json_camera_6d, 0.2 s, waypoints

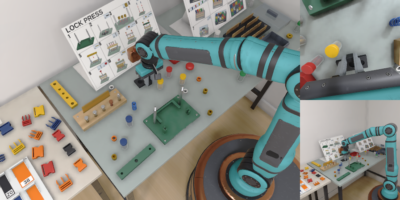R -2 -85 1148, 0 53 85, -81 49 -31, 21. Camera 949, 0 -54 -84
{"arm": {"position": [-0.002, -0.085, 1.148], "rotation": [0.584, 0.686, -0.434, -0.812, 0.495, -0.311], "gripper": 0.021}}

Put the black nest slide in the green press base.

{"arm": {"position": [-0.002, -0.091, 1.138], "rotation": [0.583, 0.686, -0.435, -0.812, 0.494, -0.310], "gripper": 0.000}}
